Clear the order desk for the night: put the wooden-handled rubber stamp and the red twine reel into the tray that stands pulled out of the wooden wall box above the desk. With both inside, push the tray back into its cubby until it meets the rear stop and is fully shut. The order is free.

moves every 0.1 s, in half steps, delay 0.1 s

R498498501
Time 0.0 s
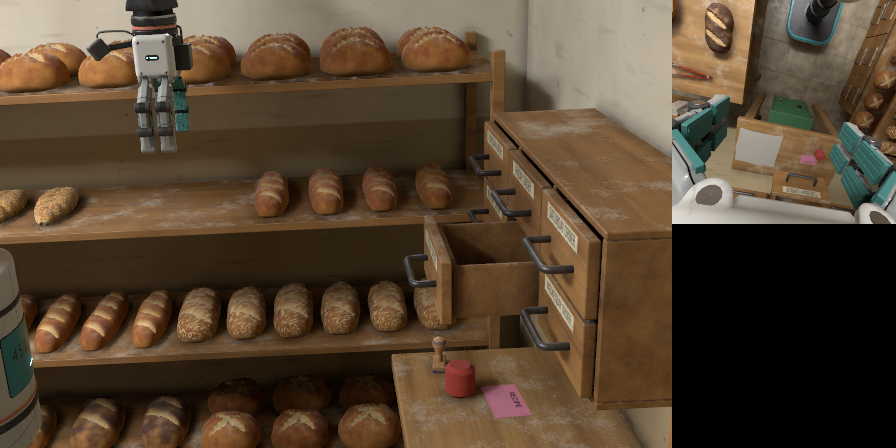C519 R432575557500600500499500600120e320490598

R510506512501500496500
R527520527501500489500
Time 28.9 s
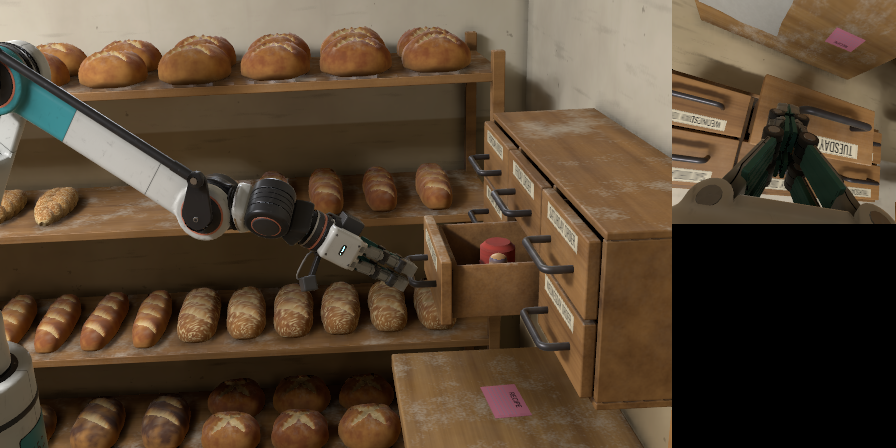C519 R519641577581555519477500597000e363553589

R535508499
R534500500
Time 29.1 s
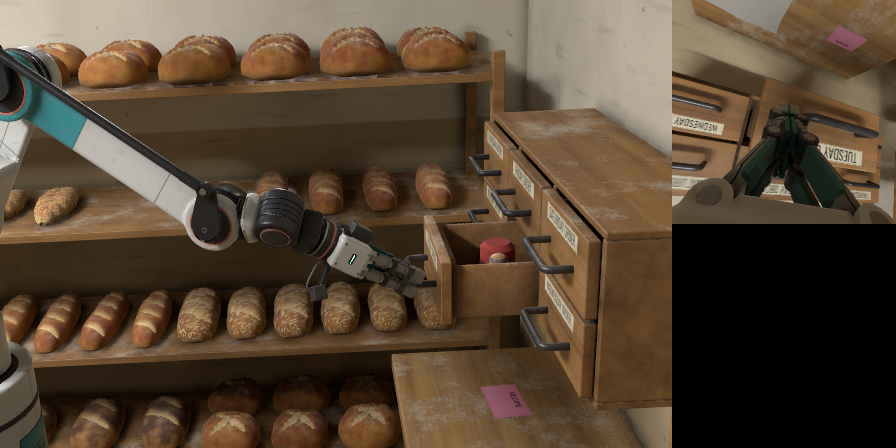C519 R523644576581554521475500597000e368555587

R534496500
R536496501
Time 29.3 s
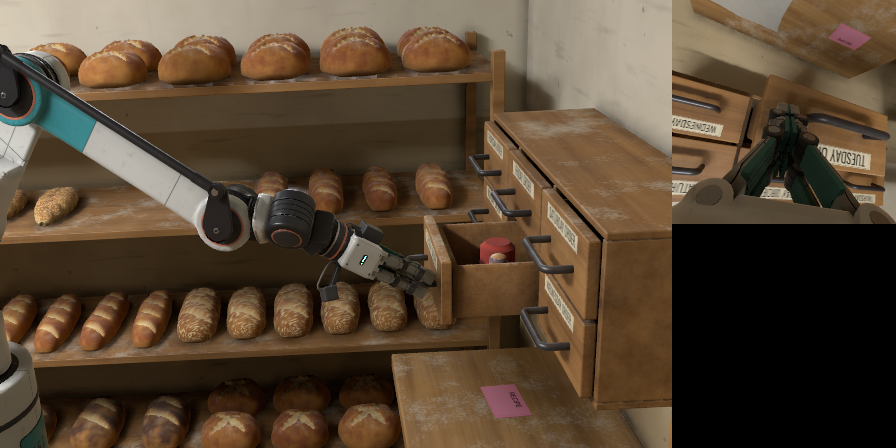C519 R527644576581555521475500597000e371557587

R546496500
R557496501
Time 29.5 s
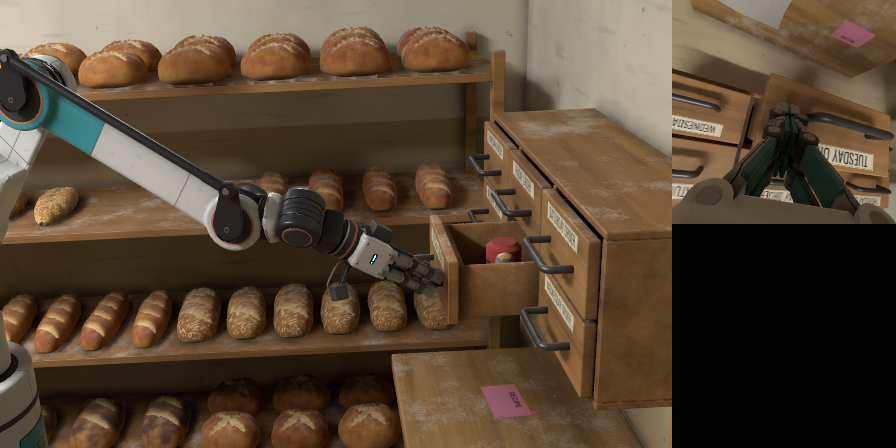C519 R532644576581555521475500597000e374559587

R566496502
R572496502
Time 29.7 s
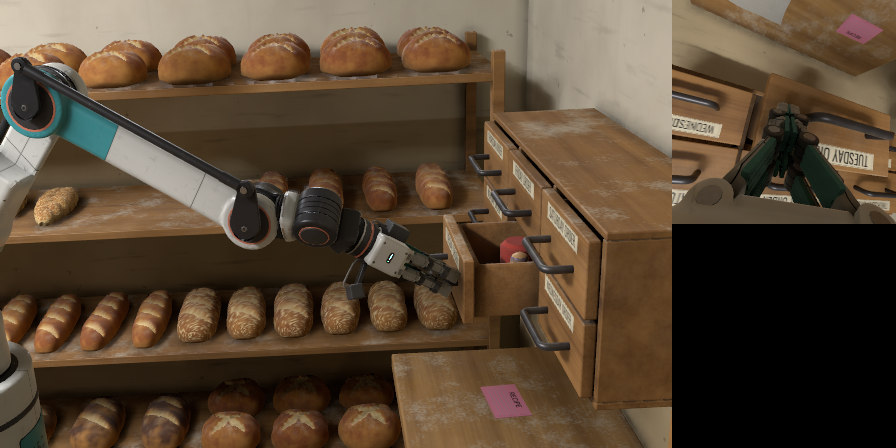C519 R537644576581555521475500597000e378562586

R574498502
R570498501
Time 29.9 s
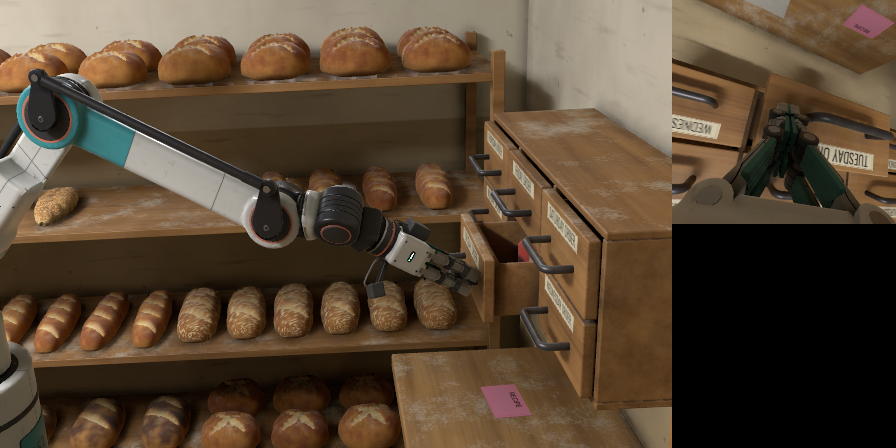C519 R545644577581555521475500597000e384566586

R563496501
R557496501
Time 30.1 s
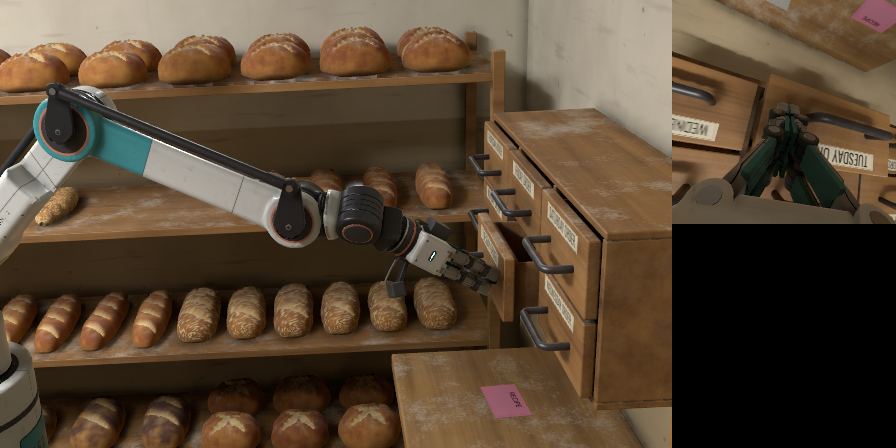C519 R555644577581555521475500597000e389572585

R547496502
R538496501
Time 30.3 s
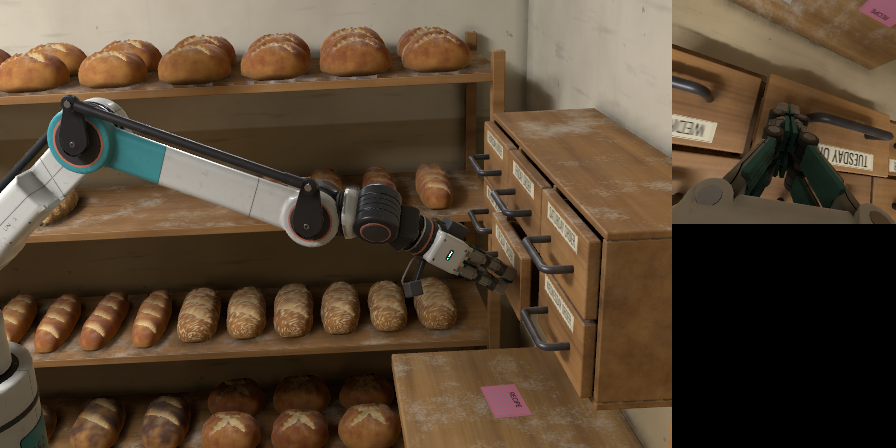C519 R561644577581555521475500597000e394577585

R528496502
R521496502
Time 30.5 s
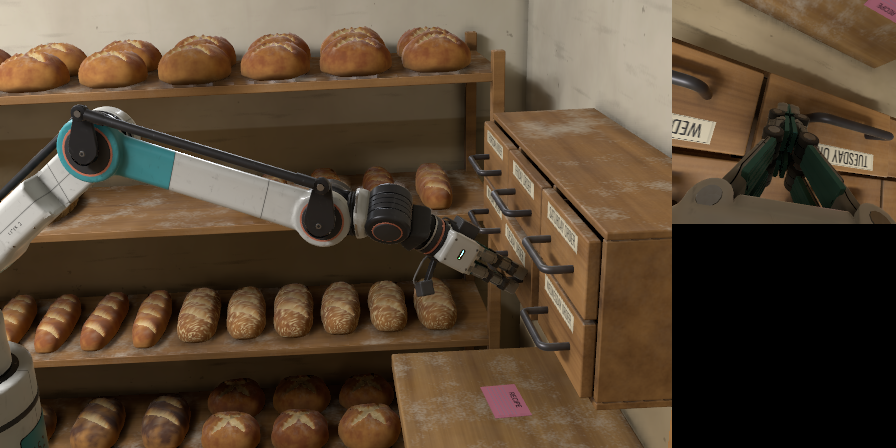C519 R565644577581555521475500597000e397580585

R515496501
R513496500
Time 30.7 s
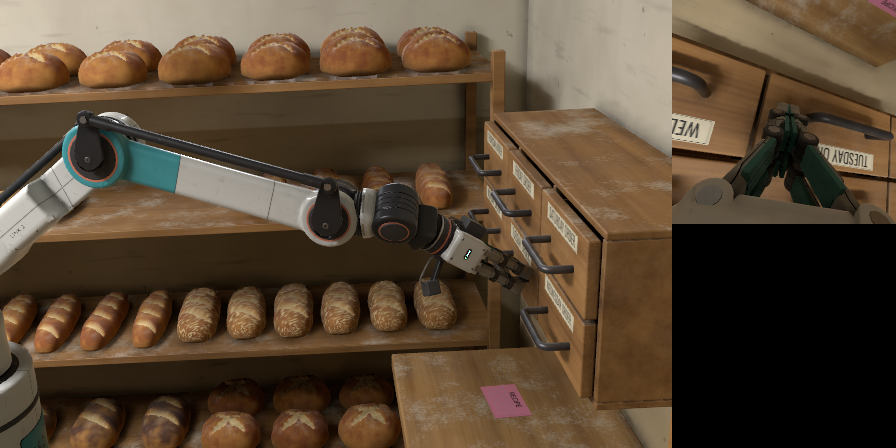C519 R568644577581555521475500597000e399583584

hold
hold
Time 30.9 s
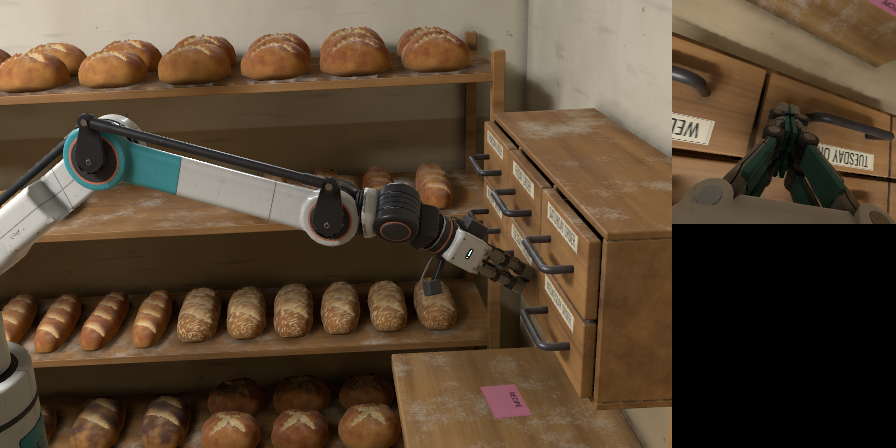C519 R568644577581555521475500597000e400584584

hold
R482494497
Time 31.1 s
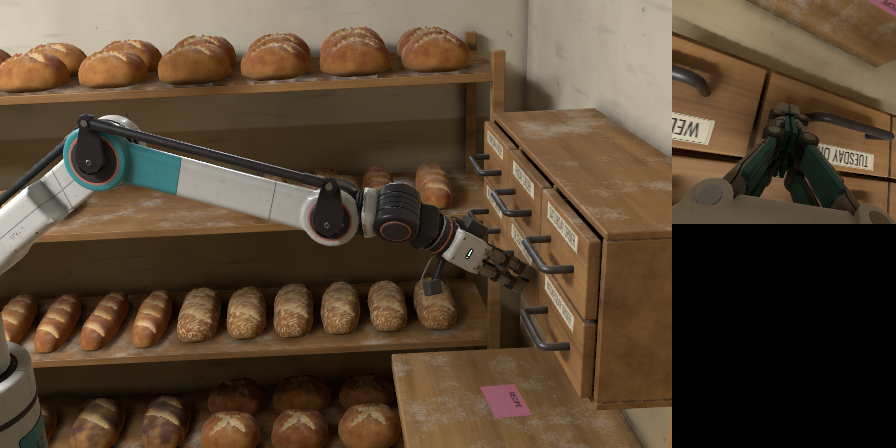C519 R568644577581555521474500597000e400584584

R456492493
R432488490
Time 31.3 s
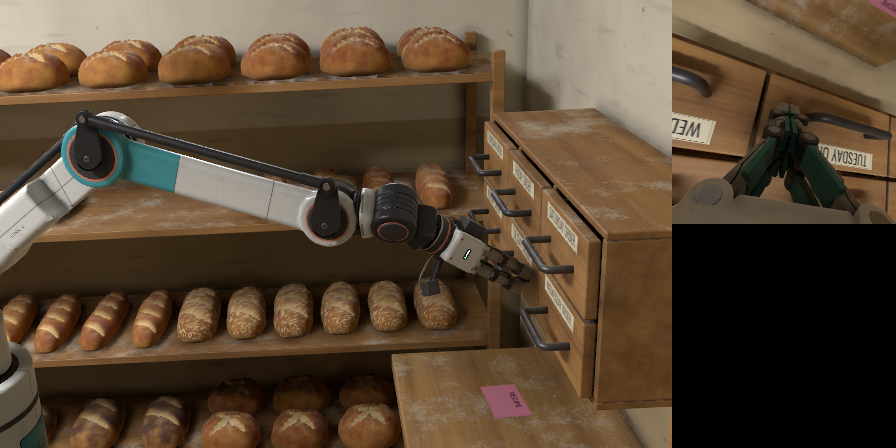C519 R567644577581555521475500597000e399582584

R419486490500500500540
R424488493500500500540
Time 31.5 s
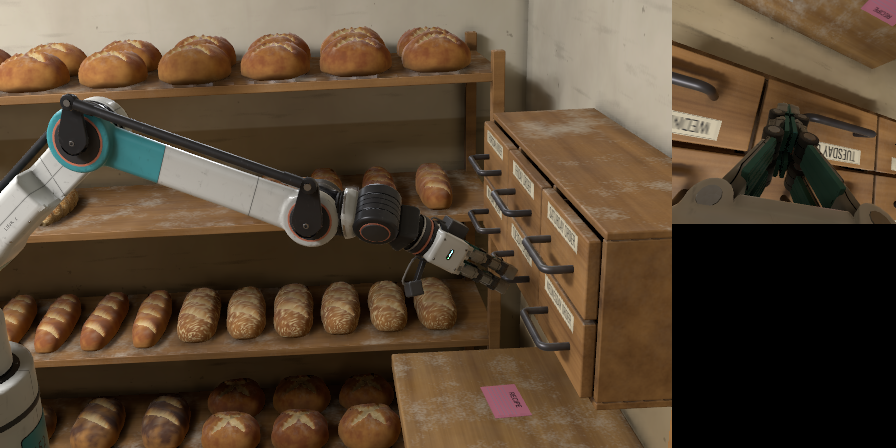C519 R558642575581554521475500597000e393576584

R435492493500500500540
R445494492501500502540
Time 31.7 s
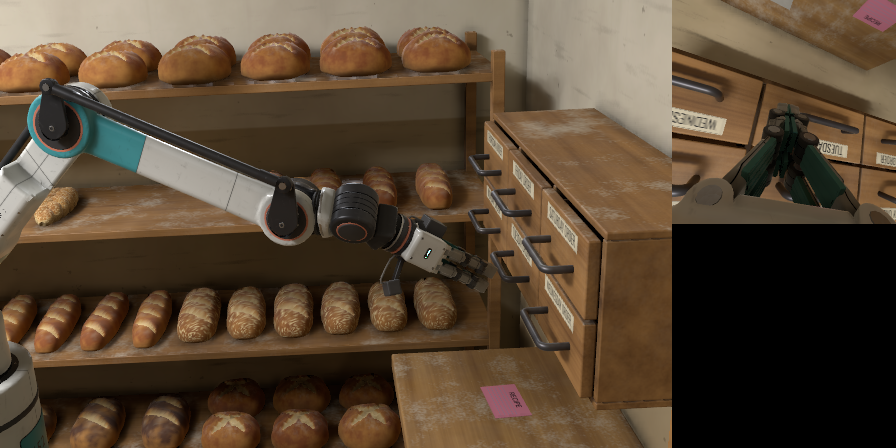C519 R550641575582554521475500597000e388570585

R452494494501500502540
R470496499500498500540
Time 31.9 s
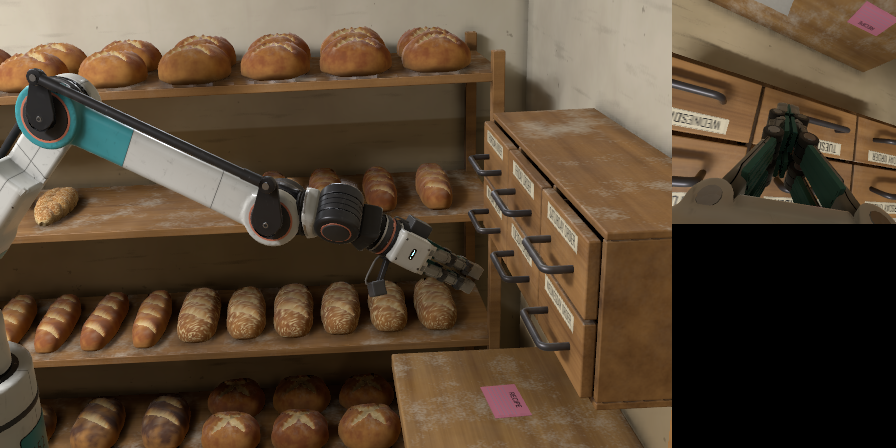C519 R544641574581554521475500597000e383566585

R489498499500498500540
R500498500501500502540
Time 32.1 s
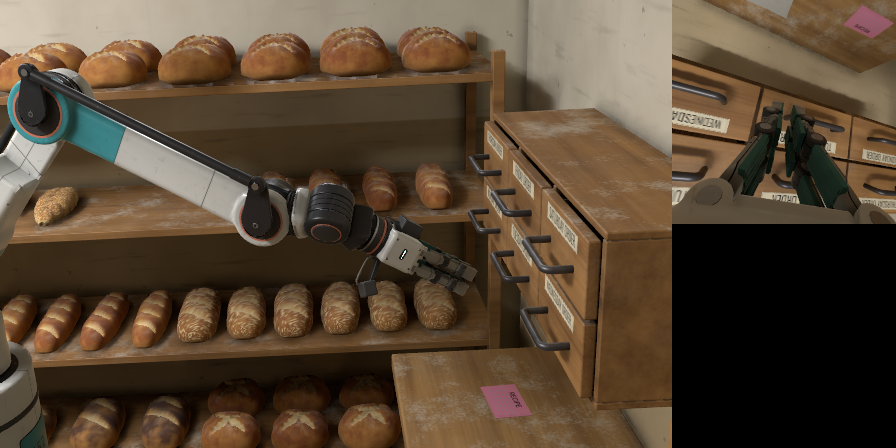C519 R542641574582554521475500597022e381564585

R500496500500500500540
R496496501500500500540
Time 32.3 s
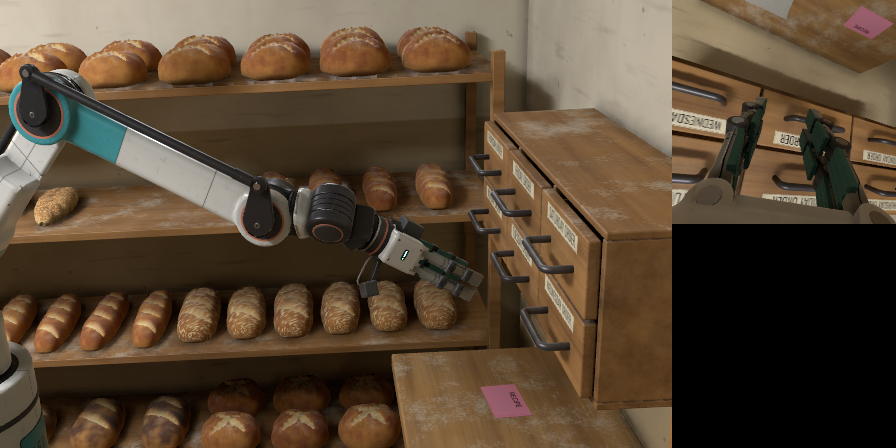C519 R542641574581554521475500597054e381564585

R496496499500500500540
R496496499500500500536
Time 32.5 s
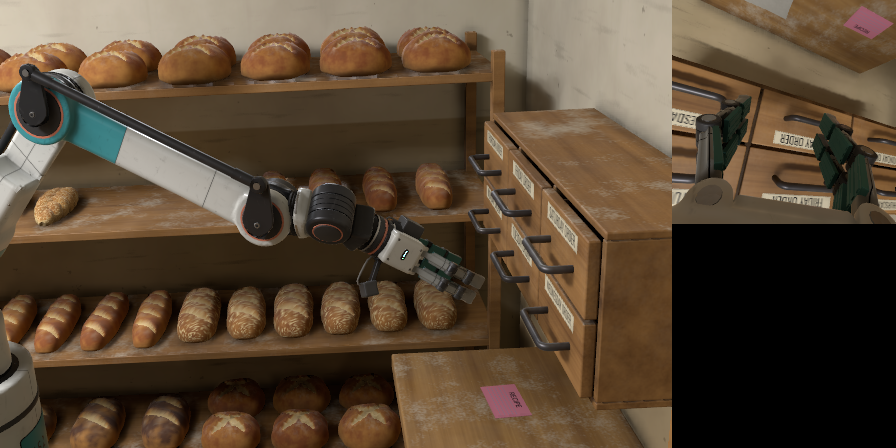C519 R542641574581554521475500597084e381564585

hold
R498496501
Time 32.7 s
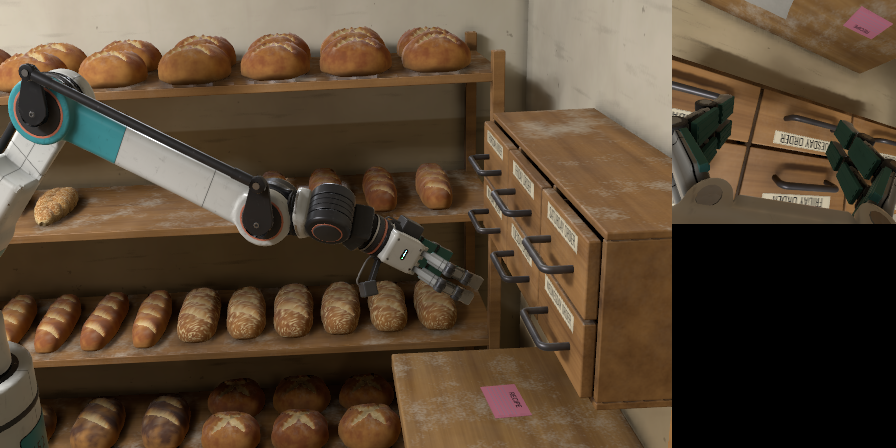C519 R542641574581554521475500597118e381564585

hold
hold
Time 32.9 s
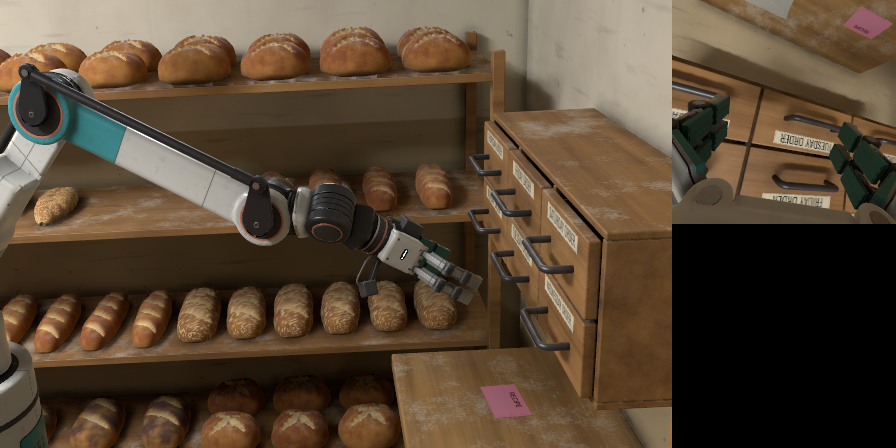C519 R542641574581554521475500597119e381564585

R498498501
R499498503
hold
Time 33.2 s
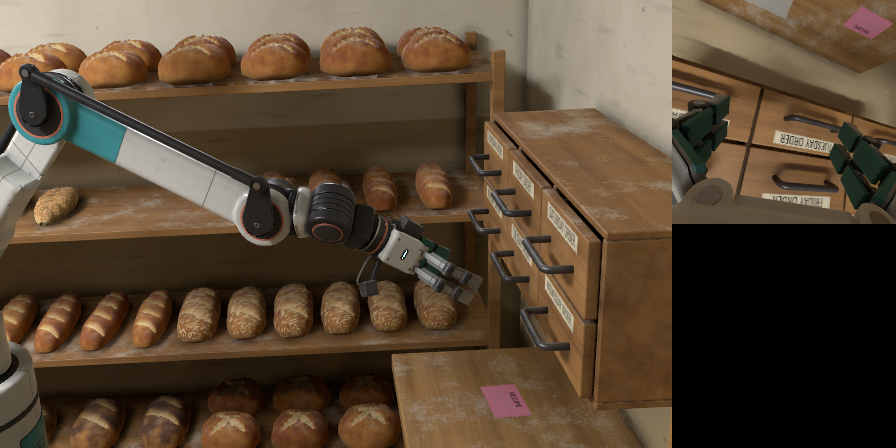C519 R542641574581554521475500597119e381564585

hold
hold
